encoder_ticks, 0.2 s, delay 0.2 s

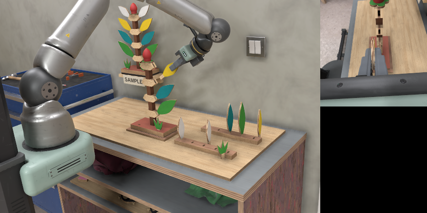R joints 7 40 -36 93 55 102 29, 505 -111 295, -5 80 -59, 100 6 -1, 4. Torso joints 558. Base. Camera -467 -902 593, 70 63 -33, 65 -76 -8
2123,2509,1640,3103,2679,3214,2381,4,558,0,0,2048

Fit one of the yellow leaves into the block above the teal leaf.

2104,2507,1663,3147,2729,3166,2399,0,558,0,0,2048
